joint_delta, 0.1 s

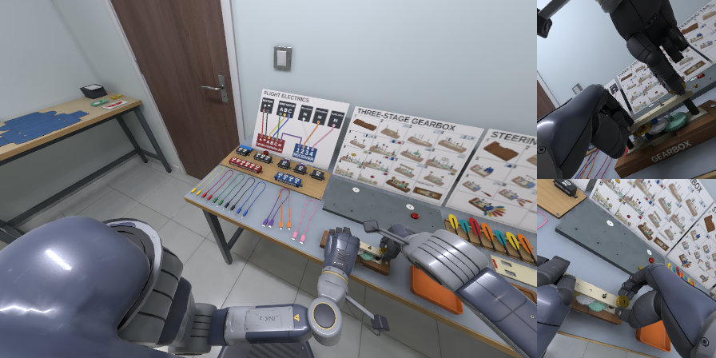R joints 53 65 -87 123 34 -94 69, 438 -168 82, 0 0 -100, 99 -14 0, 17, tips 15 30 124, 24 61 126, 6 62 125, -10 42 56, -22 42 51. L joints -66 3 2 100 -81 -64 75, 435 -66 71, 77 -2 -63, -63 1 -77, 0, tips 21 -44 80, 17 -47 124, 6 -43 74, -10 -40 66, -22 -38 60. Torso joints 510. Base. Camera 105 34 574, 64 31 -70, 43 -90 0

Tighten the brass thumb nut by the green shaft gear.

R453489514490472421586485t501511497i498492498m500495498r500500501l500500500 L501498501493502500503500t501499501i502511495m500500501r500500500l500500501 B500500500
